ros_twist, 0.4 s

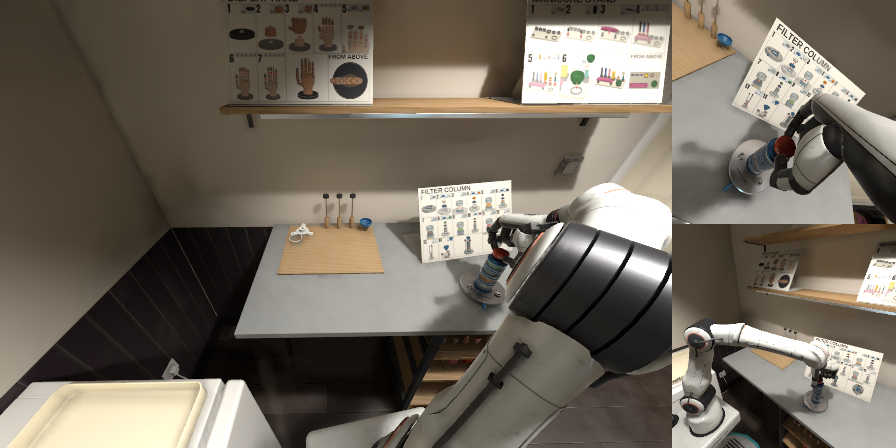R 454 -455 1065, 1 0 -100, 99 -14 1, 21, tips 23 37 155, 24 96 157, 9 64 89, -14 61 79, -31 60 72. Base. Camera 28 140 1553, 81 -14 -57, -17 -99 0

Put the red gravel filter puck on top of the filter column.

twist: {linear: {x: -0.003, y: -0.002, z: -0.022}, angular: {x: 0.00, y: 0.00, z: 0.00}}
gripper: {position: 0.006}
thumb: {thumb_x: 0.000, thumb_y: 0.000, thumb_z: 0.000}
index: {index_x: 0.000, index_y: 0.000, index_z: 0.000}
middle: {middle_x: 0.000, middle_y: 0.000, middle_z: 0.000}
ring: {ring_x: 0.000, ring_y: 0.000, ring_z: 0.000}
little: {little_x: 0.000, little_y: 0.000, little_z: 0.000}
cmd_vel: {linear: {x: 0.000, y: 0.000}, angular: {z: 0.000}}
